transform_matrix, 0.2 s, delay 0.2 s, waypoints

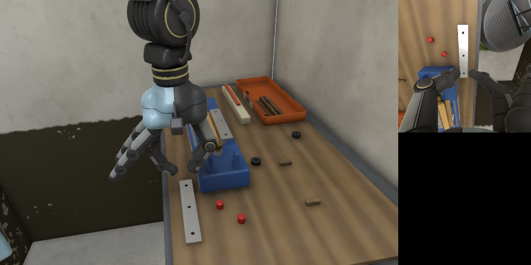R 464 -129 124, 0 1 -100, -76 64 0, 18, tips 0 -22 176, 30 125 156, 0 20 178, -30 124 157. Camera 197 -489 455, 57 65 -50, 72 -69 -7
matrix: -0.644 -0.765 0.003 0.464 -0.765 0.644 0.009 -0.129 -0.009 0.003 -1.000 0.124; gripper: 0.018; thumb: 0.000 -0.022 0.176; index: 0.030 0.125 0.156; middle: 0.000 0.020 0.178; ring: -0.030 0.124 0.157

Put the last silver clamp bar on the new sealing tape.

matrix: -0.595 -0.804 0.008 0.460 -0.804 0.595 0.006 -0.131 -0.009 -0.003 -1.000 0.087; gripper: 0.017; middle: 0.000 0.019 0.178; ring: -0.030 0.125 0.157
